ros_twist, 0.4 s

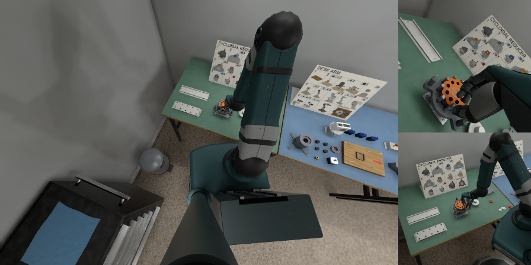R 472 -51 148, -1 0 -100, 99 -16 -1, 14, tips 15 32 124, 24 62 125, 6 62 126. Base. Camera -4 169 927, 36 -2 -93, -7 -100 0

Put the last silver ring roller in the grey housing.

twist: {linear: {x: 0.008, y: -0.006, z: -0.074}, angular: {x: 0.00, y: 0.00, z: 0.00}}
gripper: {position: 0.017}
thumb: {thumb_x: 0.000, thumb_y: 0.000, thumb_z: 0.000}
index: {index_x: 0.000, index_y: 0.003, index_z: -0.001}
middle: {middle_x: 0.000, middle_y: 0.000, middle_z: 0.000}
cmd_vel: {linear: {x: 0.000, y: 0.000}, angular: {z: 0.000}}
